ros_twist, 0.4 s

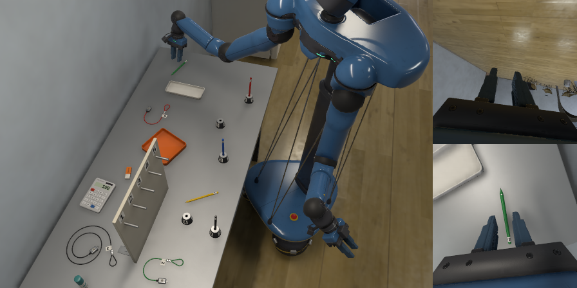R 371 -708 79, 21 13 -97, 49 -87 -1, 30. L 241 586 96, -37 70 -61, -86 -50 -6, 30. Base. Camera 898 853 1476, -26 -54 -80, -89 46 -2

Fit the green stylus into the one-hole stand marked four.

right_twist: {linear: {x: -0.043, y: -0.028, z: -0.002}, angular: {x: 0.36, y: -0.69, z: -0.01}}
right_gripper: {position: 0.030}
left_twist: {linear: {x: 0.000, y: 0.000, z: 0.000}, angular: {x: 0.00, y: 0.00, z: 0.00}}
left_gripper: {position: 0.030}
cmd_vel: {linear: {x: 0.000, y: 0.000}, angular: {z: 0.000}}
